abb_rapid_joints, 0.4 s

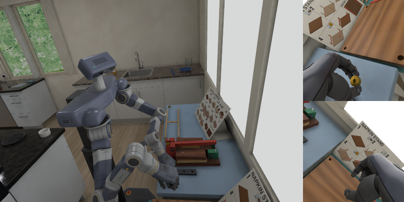R joints 73 45 -41 115 54 -105 -6, 414 -359 242, 0 0 -100, 99 17 0, 18, tips 15 24 125, 16 69 125, 7 44 74, -10 40 66, -22 39 59. L joints 1 50 -88 91 20 -70 56, 381 -150 52, 0 0 -100, -79 62 0, 18, tips 15 -30 124, 24 -63 125, 7 -63 125, -10 -41 57, -21 -41 52. Torso joints 659. Base. Camera 487 -846 887, -18 88 -43, 98 13 -13
T_ROB_R: MoveAbsJ [73.0,45.2,-41.1,115.2,54.5,-104.9,-6.4], vmax, fine, tool0;
T_ROB_R: g_MoveTo 17.8;
T_ROB_R: Set_thumb [15.0,23.6,124.8];
T_ROB_R: Set_index [15.6,69.1,125.4];
T_ROB_R: Set_middle [6.6,43.7,73.8];
T_ROB_R: Set_ring [-9.9,40.0,65.7];
T_ROB_R: Set_little [-21.6,39.1,59.0];
T_ROB_L: MoveAbsJ [0.5,49.9,-88.0,91.1,19.9,-69.6,55.7], vmax, fine, tool0;
T_ROB_L: g_MoveTo 18.3;
T_ROB_L: Set_thumb [15.3,-29.7,124.1];
T_ROB_L: Set_index [23.9,-62.7,125.4];
T_ROB_L: Set_middle [6.7,-63.2,125.4];
T_ROB_L: Set_ring [-9.6,-41.1,57.4];
T_ROB_L: Set_little [-21.4,-40.5,52.2];
Set_torso [658.9];
Set_base [0.0,0.0,0.0];

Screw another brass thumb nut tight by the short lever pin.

T_ROB_R: MoveAbsJ [72.9,45.4,-41.0,115.3,54.6,-105.0,-6.1], vmax, fine, tool0;
T_ROB_R: g_MoveTo 17.7;
T_ROB_R: Set_thumb [15.2,22.8,124.8];
T_ROB_R: Set_index [15.5,69.0,125.4];
T_ROB_R: Set_middle [6.5,43.9,73.9];
T_ROB_R: Set_ring [-9.9,39.9,65.7];
T_ROB_R: Set_little [-21.4,39.1,59.0];
T_ROB_L: MoveAbsJ [4.0,51.3,-88.5,96.0,21.5,-72.9,55.9], vmax, fine, tool0;
T_ROB_L: g_MoveTo 3.3;
T_ROB_L: Set_thumb [16.1,-41.0,120.7];
T_ROB_L: Set_index [22.8,-56.4,123.6];
T_ROB_L: Set_middle [6.4,-57.2,123.3];
T_ROB_L: Set_ring [-10.6,-42.0,56.5];
T_ROB_L: Set_little [-21.0,-40.6,52.1];
Set_torso [657.7];
